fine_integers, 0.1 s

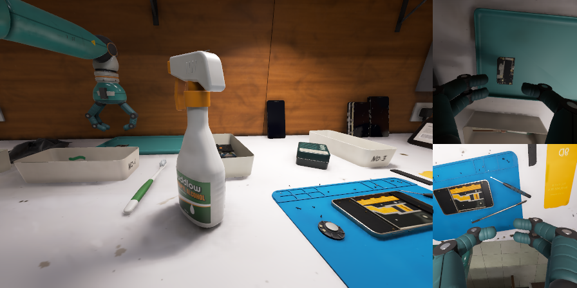R 381 -358 863, 0 -3 -100, 12 -99 3, 24, tips 0 -21 129, 12 20 131, -12 20 131. L 683 359 814, 1 2 -100, 16 -99 -2, 48, tips 0 33 129, 12 -32 130, -12 -32 130. Base. Head 3 17. Camera 185 5 927, 95 5 -30, 5 -100 0
38144,-35837,86332,31098,1862,2,2404,0,-2102,12936,1151,2012,13117,-1152,2012,13113,68273,35936,81421,-31077,-2437,-120,4769,0,3309,12927,1151,-3168,13044,-1152,-3173,13039,0,0,0,512,3004

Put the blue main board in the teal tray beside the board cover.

38152,-35828,86320,31099,1863,-2,2402,0,-2091,12934,1152,2021,13109,-1152,2021,13104,68258,35945,81518,-31074,-2445,-81,4798,0,3314,12916,1152,-3181,13037,-1152,-3186,13032,-1,-19,0,515,3003
